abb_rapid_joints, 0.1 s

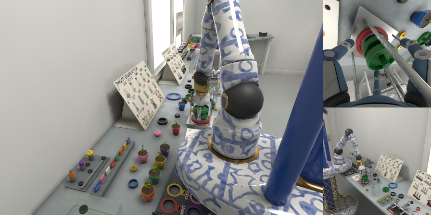R joints 57 33 2 134 51 -15 -24, 259 -368 81, 6 -42 -91, 10 -90 42, 115, tips 0 -65 147, 57 33 147, -57 33 147. Torso joints 592. Base. Camera 47 539 602, 39 -78 -48, -90 -44 -2
MoveAbsJ [56.7,32.6,1.9,134.4,50.6,-15.2,-24.0], vmax, fine, tool0;
g_MoveTo 115.2;
Set_thumb [0.0,-65.5,146.7];
Set_index [56.9,32.5,146.8];
Set_middle [-57.0,32.7,146.8];
Set_torso [592.0];
Set_base [0.0,0.0,0.0];

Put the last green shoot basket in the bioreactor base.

MoveAbsJ [56.5,32.4,1.6,134.4,50.9,-15.0,-24.3], vmax, fine, tool0;
g_MoveTo 115.7;
Set_thumb [0.0,-65.7,146.3];
Set_index [57.7,32.7,146.6];
Set_middle [-57.9,32.9,146.5];
Set_base [-0.1,-0.3,0.0];
